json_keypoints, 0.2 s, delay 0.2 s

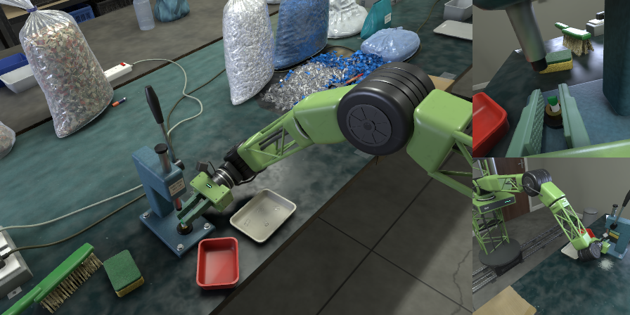R 1090 289 55, 0 98 -19, 100 0 0, 21. Base. Camera 524 545 753, 59 -48 -65, -69 -71 -10
{"arm": {"points": [1090.5, 171.1, 77.6, 1069.6, 288.8, 54.7, 1110.7, 288.9, 54.6]}, "base": [0.0, 0.0, 0.000]}

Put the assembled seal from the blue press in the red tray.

{"arm": {"points": [1090.7, 174.0, 78.0, 1070.8, 291.8, 55.1, 1110.0, 291.8, 54.9]}}
